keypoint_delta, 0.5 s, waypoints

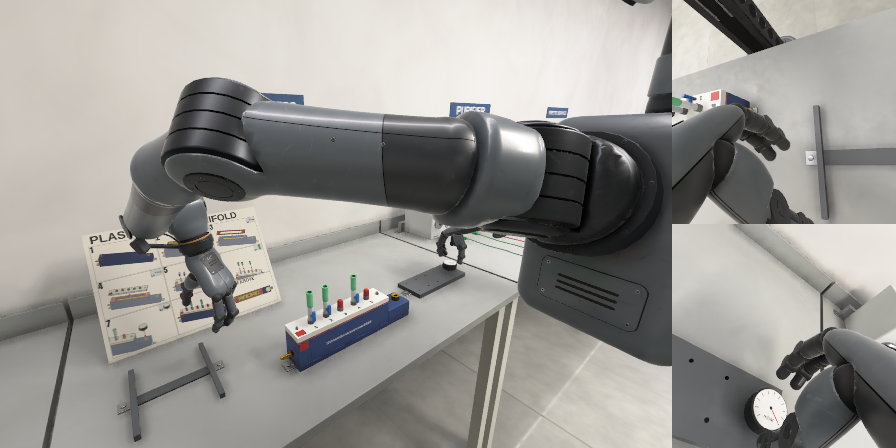R 383 423 948, 1 100 1, -44 0 90, 57, tips 17 10 124, 27 84 125, 6 83 124, -13 40 66. L -284 358 545, -38 90 22, -84 -44 31, 72, tips 17 -2 124, 28 -91 125, 6 -91 125, -13 -41 67. Base. Camera 491, -1 30 95, 100 2 0

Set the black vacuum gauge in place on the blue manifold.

R499525499493500515507500486t500508500i499491500m500490500r500500500 L500500500496498501504502499t500500500i500500500m500500500r500500500 B500500500
